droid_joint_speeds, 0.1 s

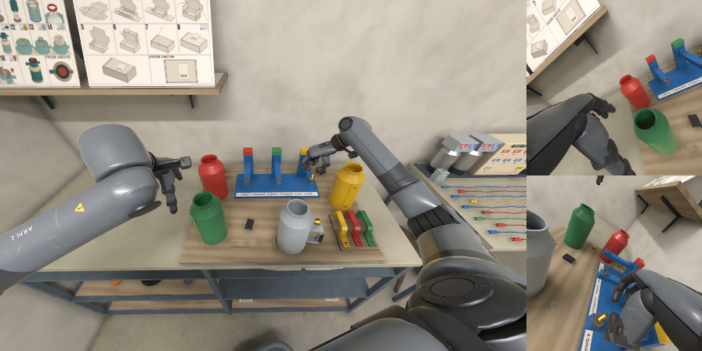R joints 26 56 -5 83 87 -80 -47, 603 -398 205, 2 4 -100, 59 81 4, 7, tips 17 30 107, 25 63 109, 6 44 75, -13 40 66. L joints 52 55 -43 134 46 -99 73, 514 96 333, 0 0 -100, -100 0 0, 96, tips 17 13 122, 29 -106 123, 6 -107 125, -18 -107 121. Torso joints 742. Base. Head -18 42. Camera 130 -27 683, 71 -23 -67, -31 -95 0

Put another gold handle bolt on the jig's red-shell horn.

[-0.16, 0.13, 0.09, 0.54, -0.21, 0.11, 0.85, 0.93, 0.000, 0.000, 0.000, 0.000, 0.000, 0.000, 0.000, 0.000, 0.000, 0.000, 0.000, 0.000, 0.00, 0.00, 0.00, 0.00, 0.00, 0.00, 0.00, 0.00, 0.000, 0.000, 0.000, 0.000, 0.000, 0.000, 0.000, 0.000, 0.000, 0.000, 0.000, 0.000, 0.000, 0.000, 0.000, 0.00, 0.00, 0.00]
